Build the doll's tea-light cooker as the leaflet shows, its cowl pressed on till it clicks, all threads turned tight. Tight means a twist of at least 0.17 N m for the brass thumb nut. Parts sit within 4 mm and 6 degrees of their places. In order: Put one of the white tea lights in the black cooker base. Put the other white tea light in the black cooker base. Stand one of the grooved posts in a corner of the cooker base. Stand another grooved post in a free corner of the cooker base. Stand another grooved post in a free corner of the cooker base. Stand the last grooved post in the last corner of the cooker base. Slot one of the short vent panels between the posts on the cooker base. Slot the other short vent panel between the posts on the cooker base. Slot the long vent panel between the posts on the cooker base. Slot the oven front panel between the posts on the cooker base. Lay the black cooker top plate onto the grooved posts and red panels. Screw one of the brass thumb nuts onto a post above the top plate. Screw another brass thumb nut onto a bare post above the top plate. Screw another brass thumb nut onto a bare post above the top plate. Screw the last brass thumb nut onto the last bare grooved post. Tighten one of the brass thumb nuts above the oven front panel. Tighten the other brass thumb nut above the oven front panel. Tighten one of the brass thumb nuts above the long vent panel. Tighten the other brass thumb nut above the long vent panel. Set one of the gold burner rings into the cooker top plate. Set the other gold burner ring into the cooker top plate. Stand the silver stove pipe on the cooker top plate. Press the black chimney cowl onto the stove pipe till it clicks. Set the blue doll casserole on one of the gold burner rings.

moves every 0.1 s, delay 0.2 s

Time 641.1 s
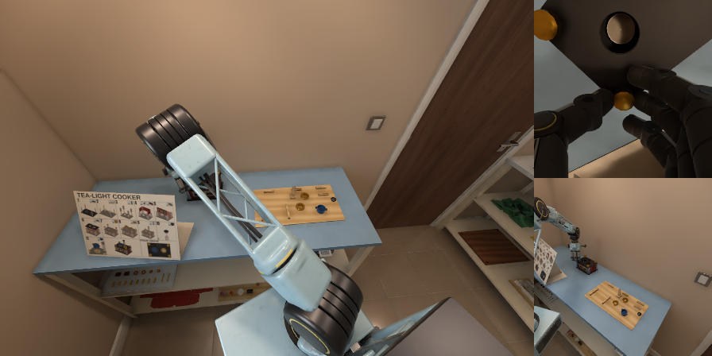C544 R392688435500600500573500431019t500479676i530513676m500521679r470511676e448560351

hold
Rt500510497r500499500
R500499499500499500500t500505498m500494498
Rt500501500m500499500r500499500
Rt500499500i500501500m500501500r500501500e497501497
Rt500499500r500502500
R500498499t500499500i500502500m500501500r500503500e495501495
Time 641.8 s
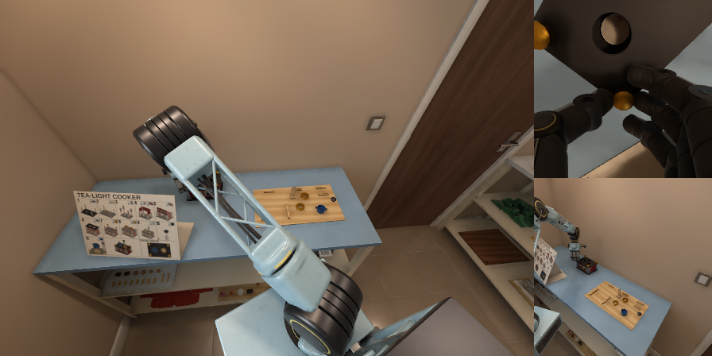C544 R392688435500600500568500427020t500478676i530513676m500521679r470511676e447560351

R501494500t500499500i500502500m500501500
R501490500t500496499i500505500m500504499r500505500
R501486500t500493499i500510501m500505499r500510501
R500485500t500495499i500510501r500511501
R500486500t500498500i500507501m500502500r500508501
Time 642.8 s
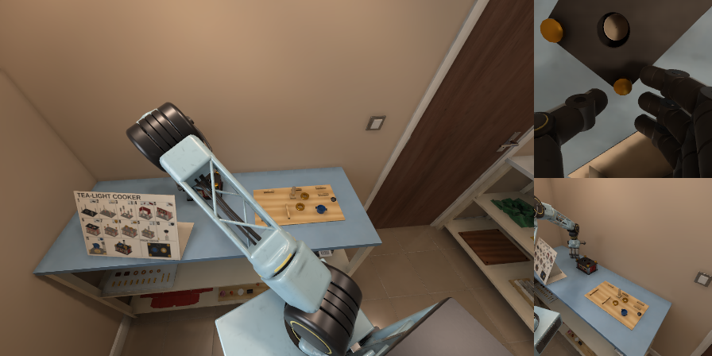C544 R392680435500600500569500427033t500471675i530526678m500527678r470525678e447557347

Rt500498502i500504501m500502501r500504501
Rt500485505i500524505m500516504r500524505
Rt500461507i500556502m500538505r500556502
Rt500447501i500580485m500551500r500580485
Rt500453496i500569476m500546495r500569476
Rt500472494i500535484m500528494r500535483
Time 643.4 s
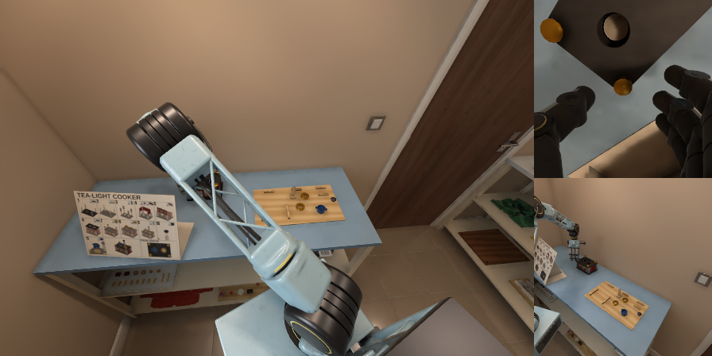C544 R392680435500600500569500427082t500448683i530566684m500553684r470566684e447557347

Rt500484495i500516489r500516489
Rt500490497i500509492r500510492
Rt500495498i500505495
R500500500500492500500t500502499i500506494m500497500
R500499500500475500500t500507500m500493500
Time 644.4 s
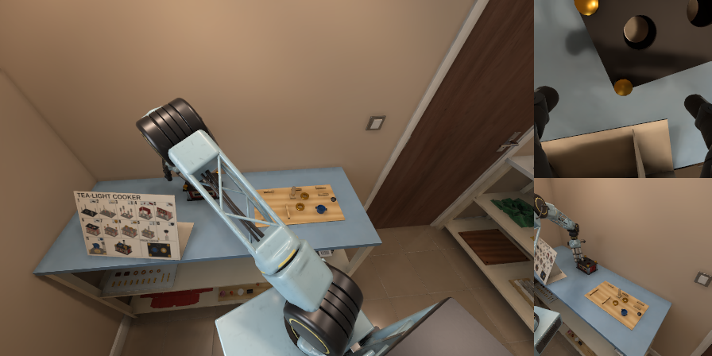C544 R392680435500600500597500475135t500419676i530619662m500577678r470625657e450556351

R500500500500455500500t500507500m500489500
R500500500500455500500t500507499m500489500
R501500500500455501500t500507499m500489500
R501499500499455501500t500508500m500489501
R501499500499456500500t500508500m500489500
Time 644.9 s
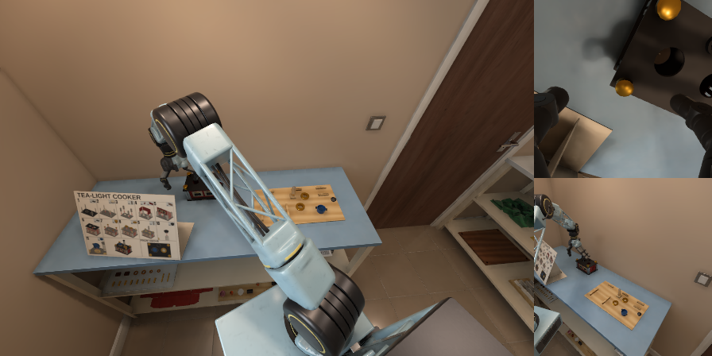C544 R392680435501600500588499547111t500429676i530619662m500563678r470625657e457554356

R500500500500456500500t500509500m500488500e515501513
R500500500500455500500t500509500m500488500
R501499501500455500500t500510500m500489500
R501499500500455500500t500509500m500489500
R500500499500455500500t500509500m500489500
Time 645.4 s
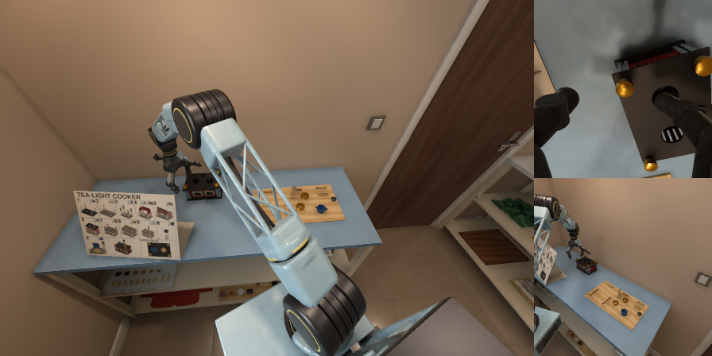C544 R393679435500600500518500598079t500441676i530619662m500544678r470625657e464554363

R500500500499455500500t500510500m500488500
R501500501499455500500t500511500m500495500
R501500500500455500500t500512500m500495500
R501500499500456500500t500512500
R501500500500456500500t500512500
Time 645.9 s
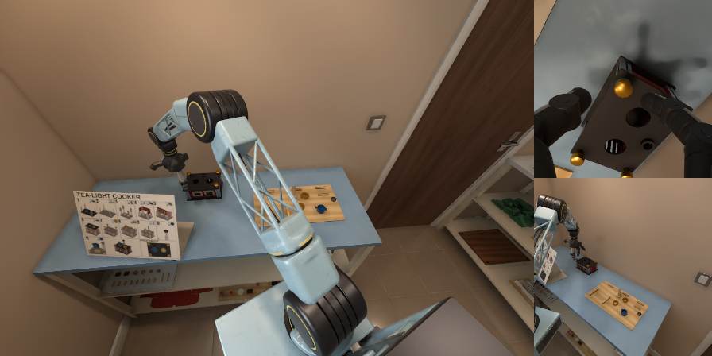C544 R393679435500600500440500580051t500455676i530619662m500530678r470625657e470555369

R500500501499455500500t500501500m500497500e515506515
R501500501499455500500t500504499i500504496m500491498r500497503
R501499500500455500500t500503500i500506495m500501500r500500501
R500500499500455500500t500505500m500503500
R500500499500455500500t500505500r500501499
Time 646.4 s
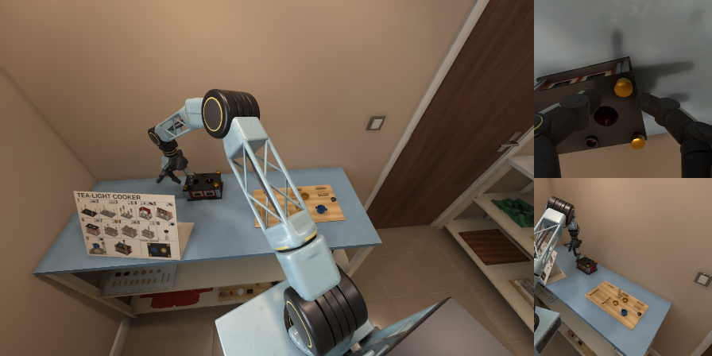C544 R393679435500600500402500519037t500464676i530619662m500524678r470625657e477557375

R501501501499455500500t500502499i500502498m500496499r500500499
R501500501499455500500t500501500i500501499m500501500r500501499
R500500500500455500500t500501500m500501500r500503497e513510512
R500500499500455500500r500503497
R501500500500455500500r500504496
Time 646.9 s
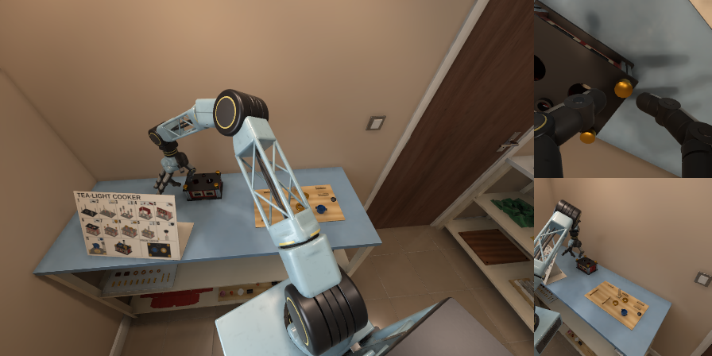C544 R393679435500600500424500435032t500470675i530624657m500525677r470621660e483561381

R500500501500455500500
R500500500500455500500r500503497
R500500500499456500500
R501500500499456500500
R501501500500463500500r500503497e509510510
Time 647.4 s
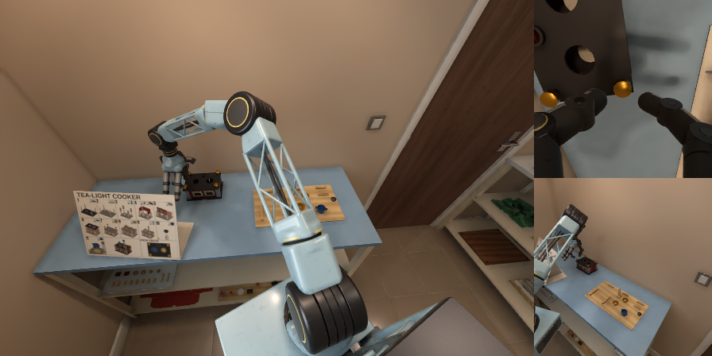C544 R393679435500600500488500401033t500470676i530624657m500527678r470621660e489565386

R500500500500480500500
Rr500503497
R500500500500500500500r500503497
Rr500503497
R500501500t500499500m500501500r500507494
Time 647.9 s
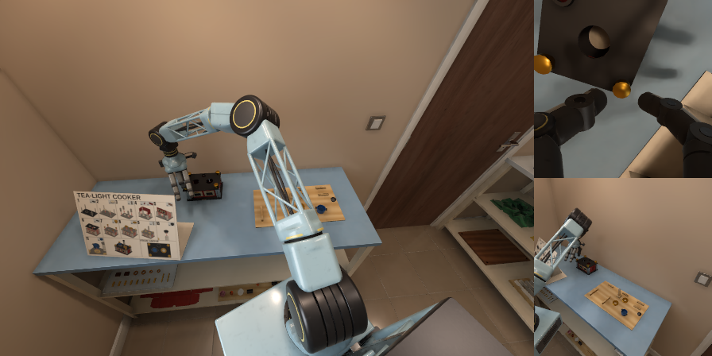C544 R393679435500600500537500407033t500470676i530624657m500527678r470618662e492570390

R498506499
R498512499r500508493
R499516500r500503497
R499516500
R499514500
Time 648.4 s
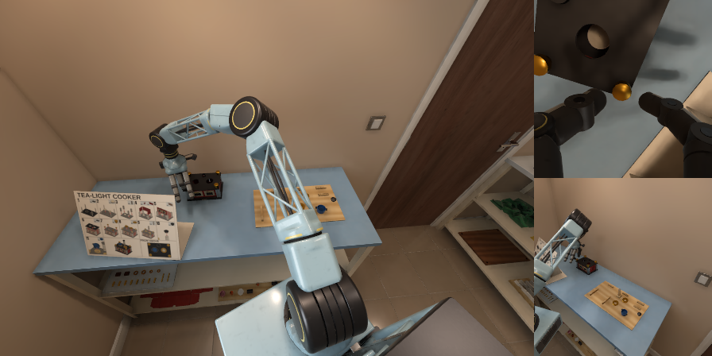C544 R393682435500600500537500407034t500470676i530624657m500527678r470624658e491571390

R500509500
R501504500
hold
hold
hold
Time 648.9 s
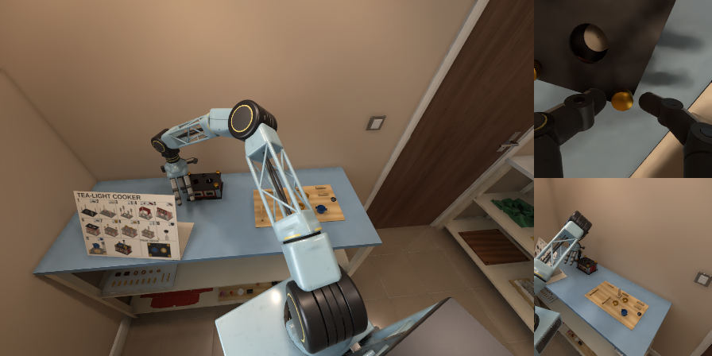C544 R392688435500600500537500407035t500470676i530624657m500528678r470625657e490574391

Rt500502500m500498500
Rt500504500m500496500
Rt500504500
Rt500504500m500496500
Rt500504500m500496500
R501500500500503500500t500504500m500496500
R501500500500517500500t500504500m500496500
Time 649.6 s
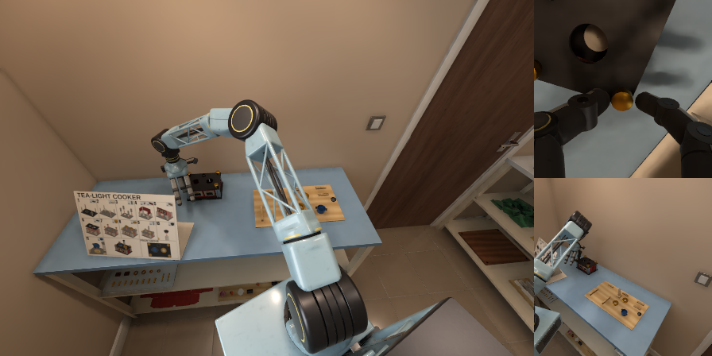C544 R392688435500600500537500407027t500473675i530624657m500524678r470625657e490574391

R500500500500532500500t500499500m500496500
R500499500500540500500t500504499i500499500m500494498r500499501
R500500500500541500500t500513495i500496503m500481492r500494505
R500499500501541500500t500522491i500493506m500470485r500493506e492492492
R500499500501541500500t500523490i500492506m500467483r500492506
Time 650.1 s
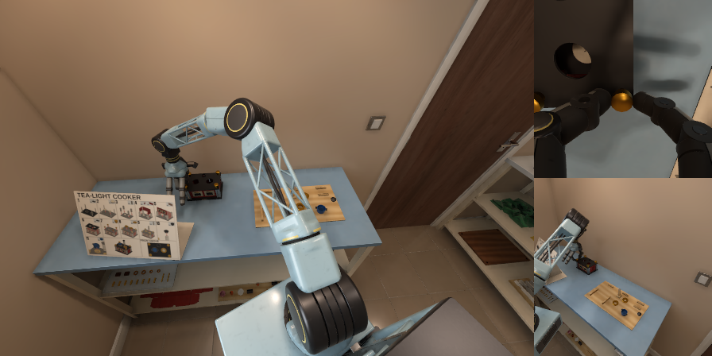C544 R392688435500600500499500400021t500475676i530624658m500520678r470625657e488571389

R500499500500541500500i500492506r500492506
R500498500500541500500i500492506m500467484r500492506
R500498500500541500500i500492505r500492505
R500498500501538500500i500492505r500492505
R500498500501524500500i500492505r500492505
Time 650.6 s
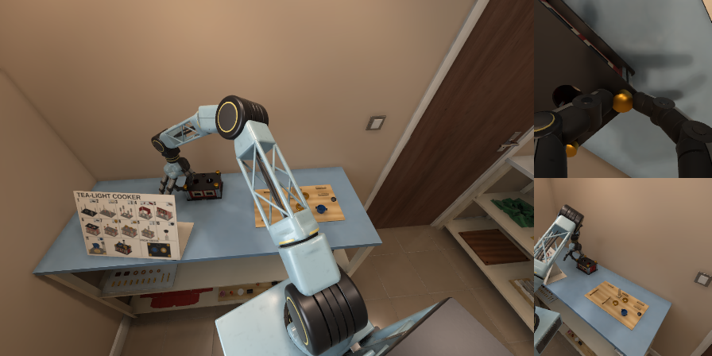C544 R393688435500600500432500427017t500478675i530613666m500519677r470613666e483566384

R500498500500509500500i500492505r500492505
Ri500492504r500492505
R500498500500500500500i500493504r500493504
Ri500494503
R500498500500501500500
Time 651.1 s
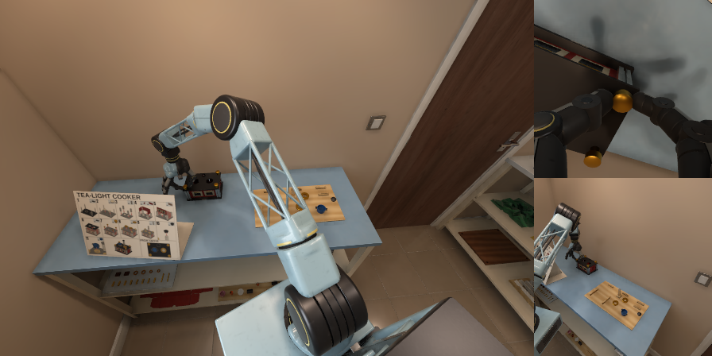C544 R392688435500600500410500456017t500478675i530599674m500518677r470600674e480564382

R500498500500506500500
R500498500500512500500
R500498500501515500500
R500498499501516500500
R500498499500516500500
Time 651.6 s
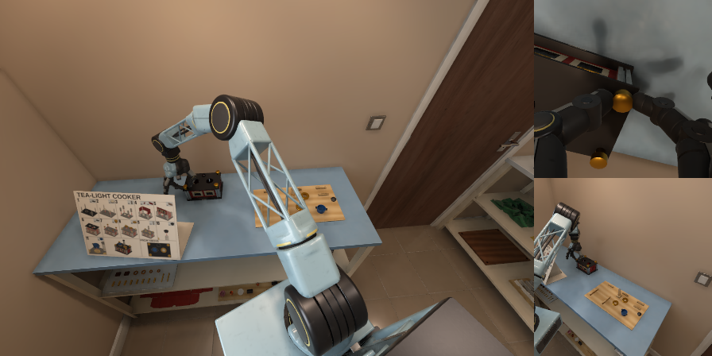C544 R392688435500600500406500467017t500478675i530595676m500518677r470597676e480564381

R500498500500516500500
R500498500500515500500
R500498500500515500500
R500498500500516500500
R500498499500516500500
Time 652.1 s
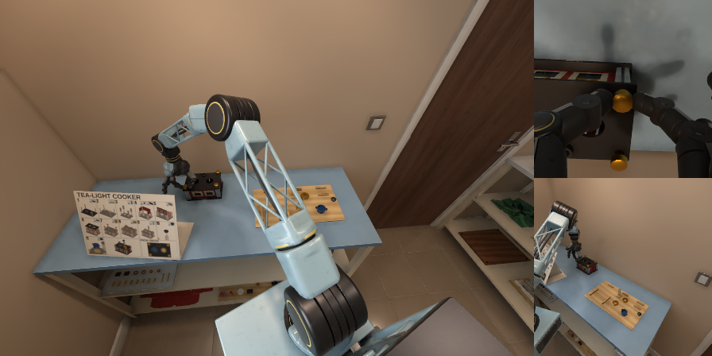C544 R392688435500600500400500494017t500478675i530595676m500518677r470597676e477562379

R500498499500516499500e497498497
R500498499500516499500
R500498500500516500500
R500498499500515500500
R500498499500515500500
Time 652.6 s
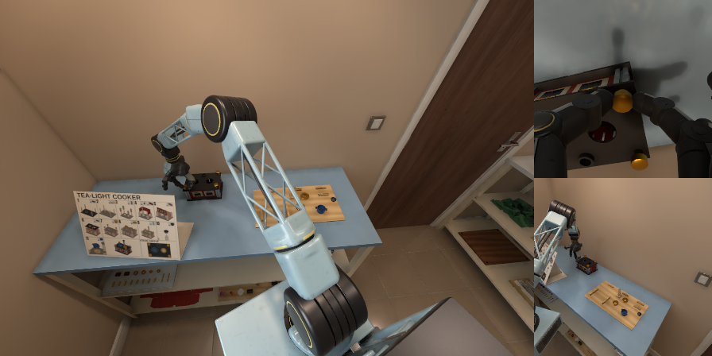C544 R392688435500600500403500522017t500478675i530595676m500518677r470597676e475562377

R500498499500516500500
R500498499500516500500
R500498499500516500500
R500498499500516500500
R500498499500516499500
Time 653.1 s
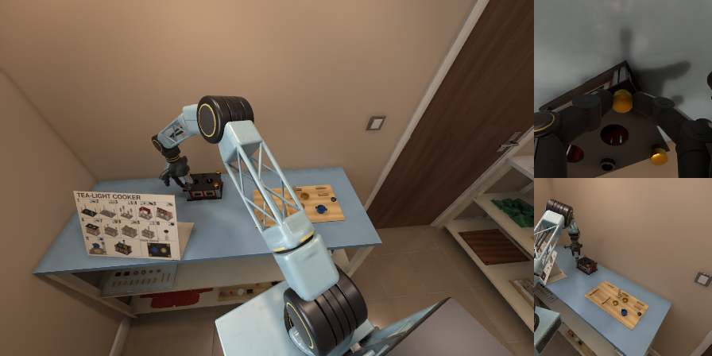C544 R392688435500600500411500545017t500478675i530595676m500518677r470597676e473561375

R500498499500516499500
R500498499500516500500
R500498499500512500500
R500499500500499500500
hold
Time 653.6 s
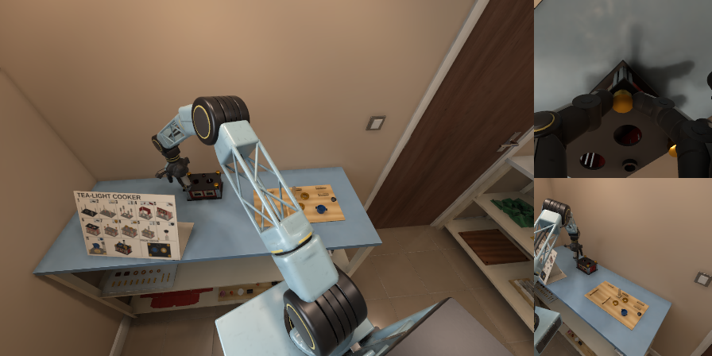C544 R393688435500600500427500568017t500478675i530595676m500519677r470597676e471560373

R501499500
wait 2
Rt500519493m500471487
Rt500508497m500487495
Rt500499500m500499500
Rm500501500
R501494500t500499500
R501488500500498500500
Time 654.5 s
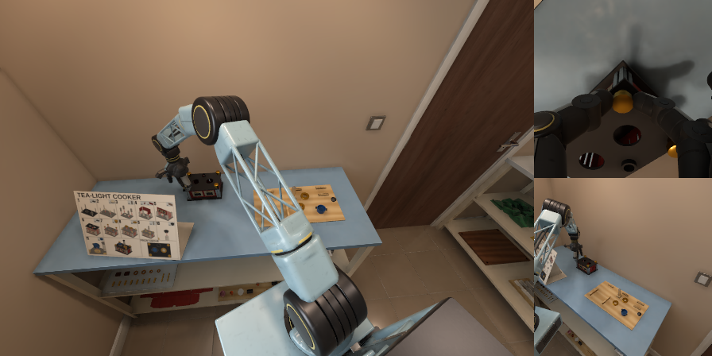C544 R392688435500600500426500567019t500477675i530595676m500520678r470597676e471560373

R506481500500490500500t500498499m500501499
R513479501500479500500t500494500i500507497m500506500r500507497
R521485502500468500500i500517491r500516491
R524493502500459500500t500496501i500522486m500505501r500515491
R525499502499456499500i500518487r500510493
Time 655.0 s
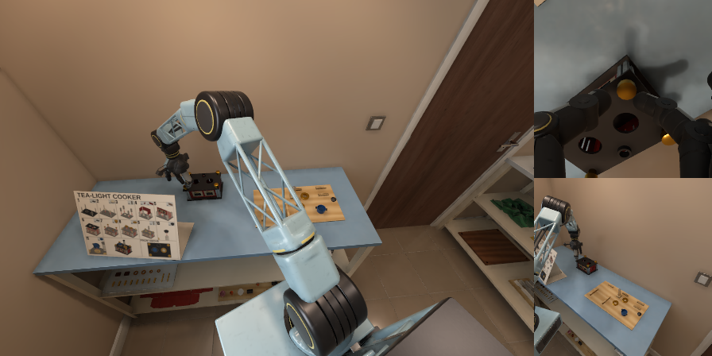C544 R395682435500600500417500556025t500474675i530597676m500522677r470599675e475556373

R524500502499455499500i500512491r500512490
R523500502499455500500t500499500i500508494m500501500r500511491
R522500502500455500500i500504496r500509492e530500513
R522500502500456500500i500502498
R521500502499456500500i500503497r500502498
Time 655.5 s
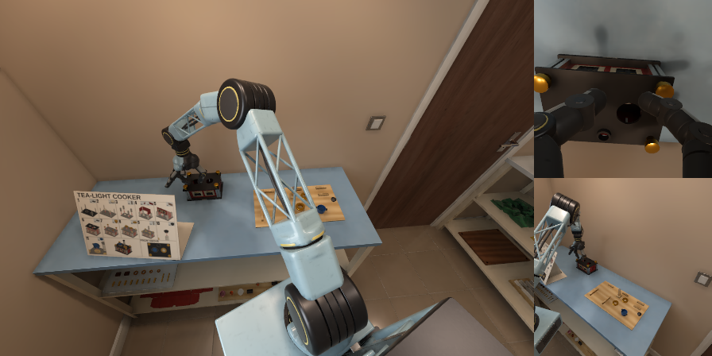C544 R407680436500600500402500481034t500470676i530623659m500527678r470620661e489552378

R521500502499456500500
R521500502500455500500
R522501502500455500500
R523502502500455500500
R524505502499456499500
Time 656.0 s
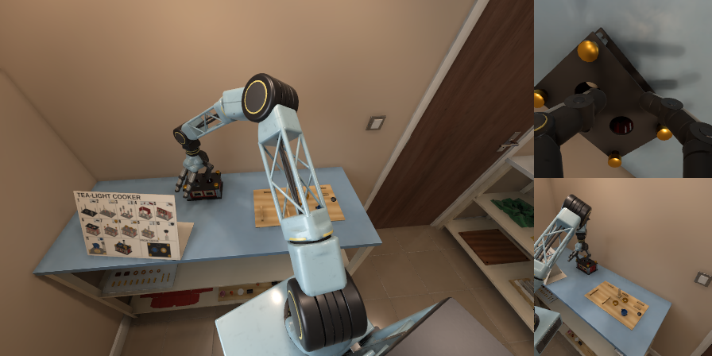C544 R418679437500600500446500416035t500470676i530622659m500528678r470625657e504553383

R524507502500457499500e530510512
R521512502500461500500e527513513
R517516502499467500500
R510515501499480500500
R503512500
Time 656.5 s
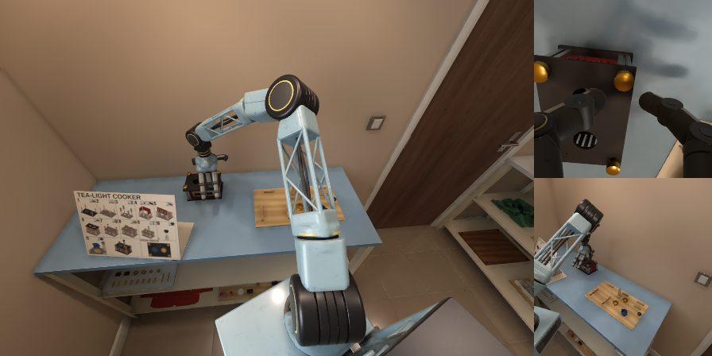C544 R429682438500600501515501401035t500470676i530622659m500528678r470625657e519557389

R501506499
hold
hold
hold
Rt500503500i500502498m500496500
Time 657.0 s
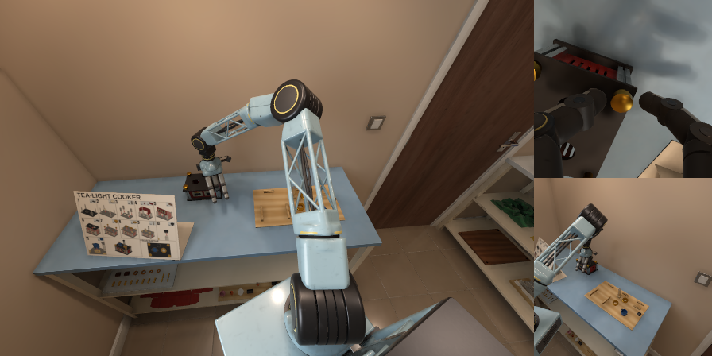C544 R432688438500600500538500407035t500470676i530622659m500528678r470625657e521560392

R499500501t500504500m500495500
Rt500504500m500495500
Rt500504500m500495500
Rt500504500m500495500
R500500500500503500500t500504500m500495500
R500500500500516500500t500504500m500500499
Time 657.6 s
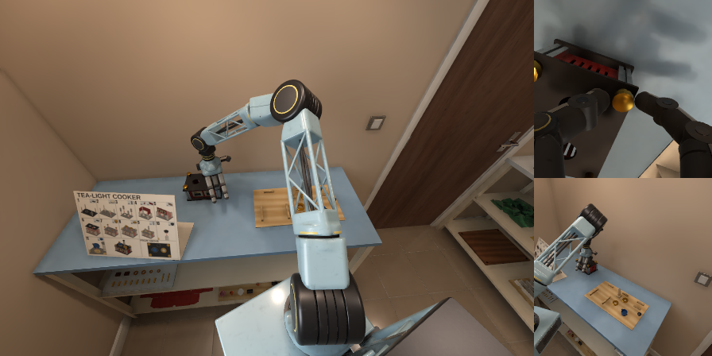C544 R432688439500600500538500407025t500474676i530621660m500522678r470625657e521560392

R500500500501531500500t500500501m500497499
R500499500501540500500t500508497i500501499m500484494r500497503
R499499499500542500500t500516493i500498502m500471487r500493506
R500499500500541500500t500523490i500494505m500464482r500493506
R500499500500541500500i500492506r500492506e487491492
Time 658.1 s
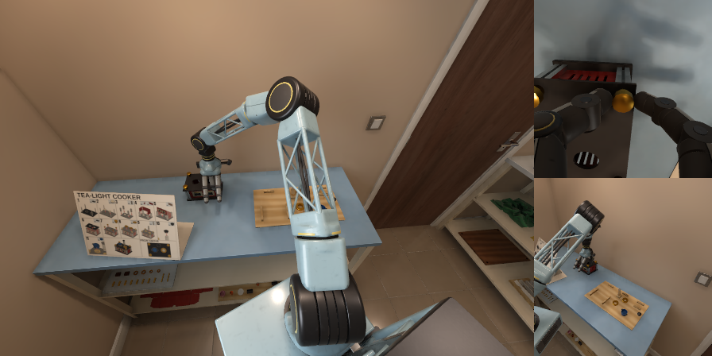C544 R432688439500600500509500400021t500476676i530621660m500521678r470625657e517557389

R500498500500541500500i500492506r500492506
R500498501500541500500i500494504r500492506
R500498500501541500500i500494504r500492505
R500498500501538500500i500494504r500492505
R500498500500525500500i500494504r500492505
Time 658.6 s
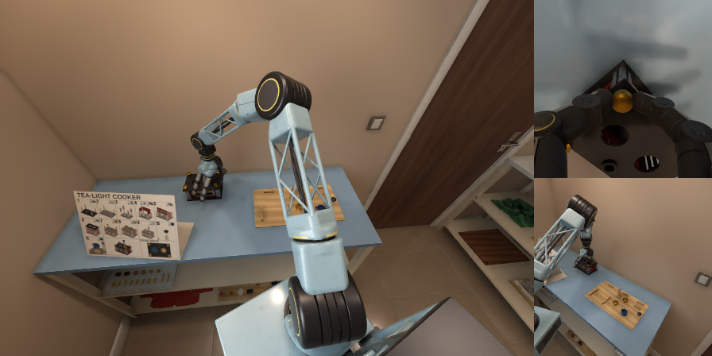C544 R432688438500600500433500426017t500478675i530611668m500518677r470612667e510552384

Rm500466483r500492505
hold
hold
hold
hold
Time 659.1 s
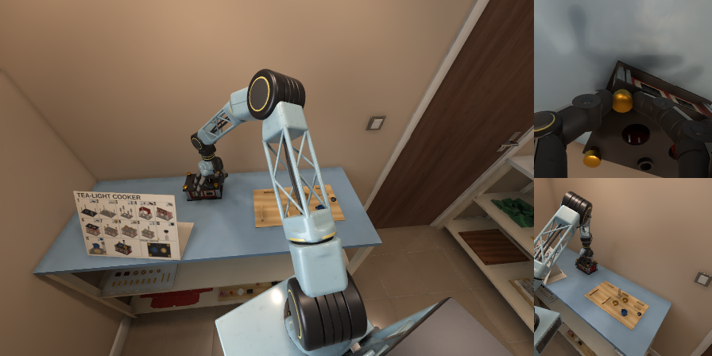C544 R432688439500600500410500456017t500478675i530604673m500518678r470600674e506549381

R501497500
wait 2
R500497500500506499500
R500497500500513499500
R500497500501516500500
R501497500501516500500
R501497500500516500500
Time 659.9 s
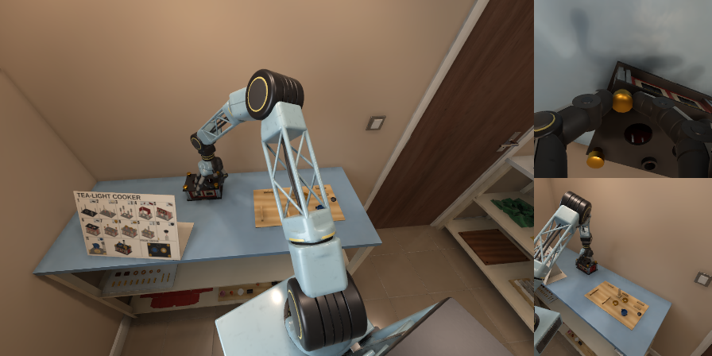C544 R432688439500600499407500463017t500478675i530604673m500518678r470599675e505549381

R500497500500516500500
R500497500500515500500
R500497500500515500500
R500497500500516500500
R500497500500516499500
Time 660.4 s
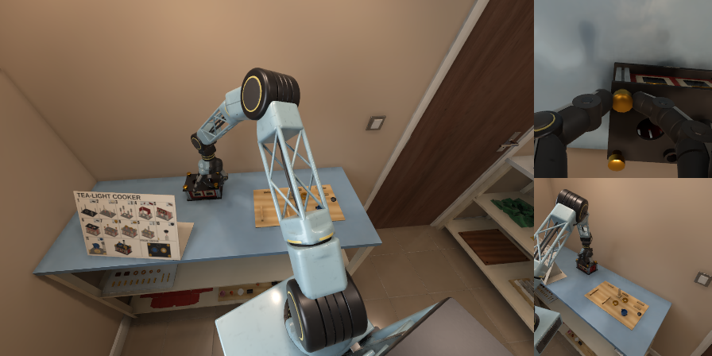C544 R432688439500600500400500490017t500478675i530604673m500518678r470599675e502547379

R500497500500516499500e496497496
R500497500501515500500
R501497499501515500500
R500496499500516500500
R500497500500516500500
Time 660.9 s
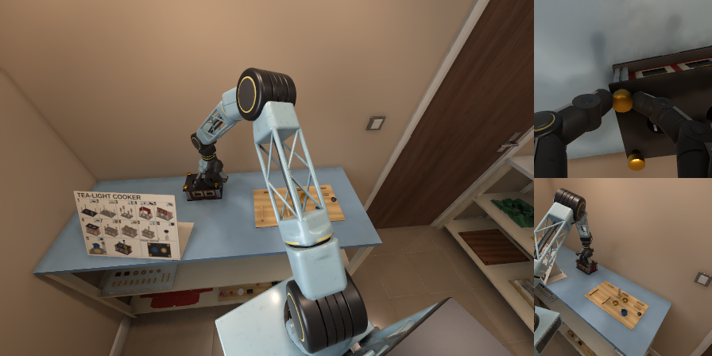C544 R432688439500600500402500518017t500478675i530604673m500518678r470599675e499546377

R500497500500515500500
R500496499500512500500
R500497499500508499500
R500497499500506499500
R500497499500506500500
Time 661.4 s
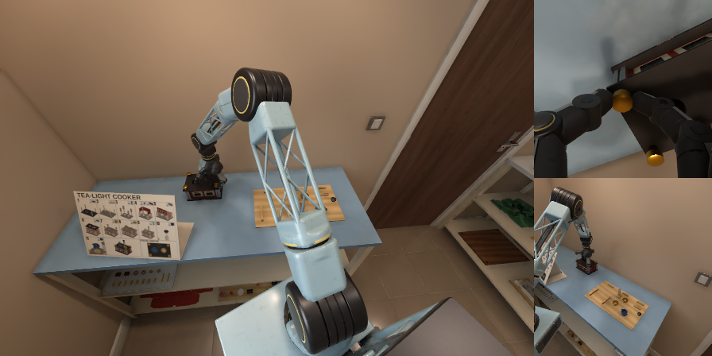C544 R432688439500600500409500542017t500478675i530604673m500518678r470599675e497545375

R500496499500506500500
R500499500500499500500
hold
hold
Rt500523490
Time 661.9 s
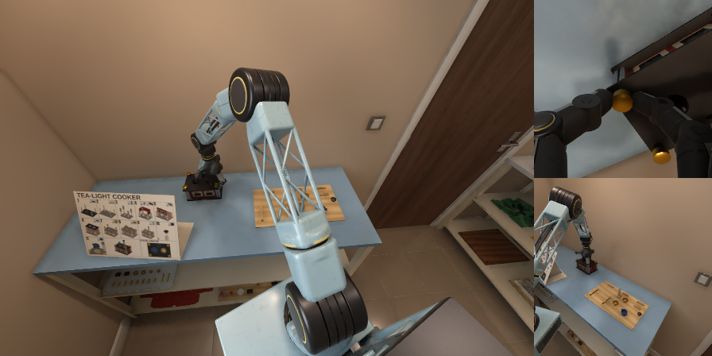C544 R432688439500600500412500548017t500478675i530604673m500518678r470599675e496545375

hold
Rt500517493m500474489
Rt500506498m500491497
Rt500499500m500500501
Rm500501500
R501499499
R501495499t500500499m500501499
R500489500500499500500t500498499m500502499
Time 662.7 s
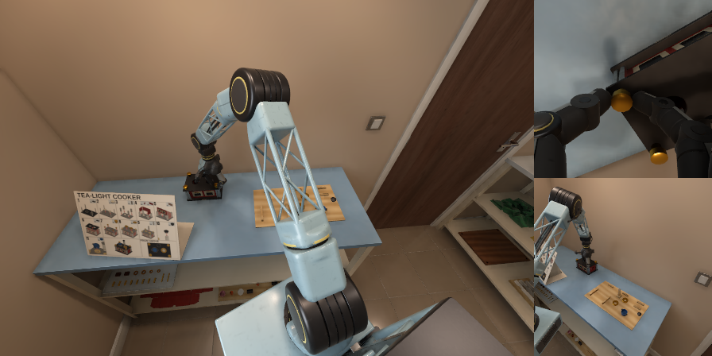C544 R432688439500600500412500547021t500475676i530604673m500520679r470599675e496545375

R495481503500495500500t500493500i500507495m500508499r500508495
R488479506500489500500i500511492r500514491
R478485511500480500500t500496500i500516489m500505500r500519487
R471493514500473499500t500499500i500513490r500515489
R469499516500469499500i500510492r500511491
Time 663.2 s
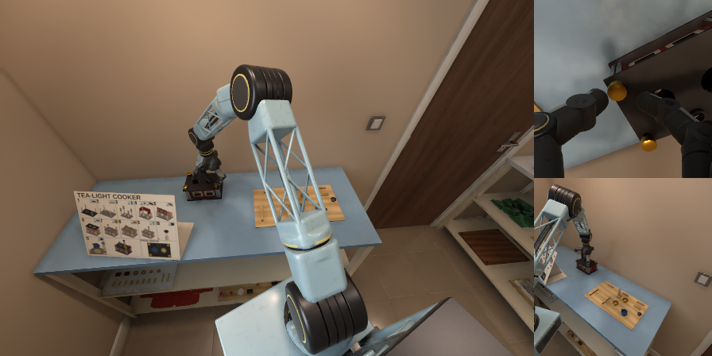C544 R430681440500600500408500540032t500471675i530609669m500526677r470606671e496544374

R470500515500468500500r500507494
R472500514500468501500i500503497
R473500514500468500500
R473500514500469500500i500501499r500501499
R473500513500469500500
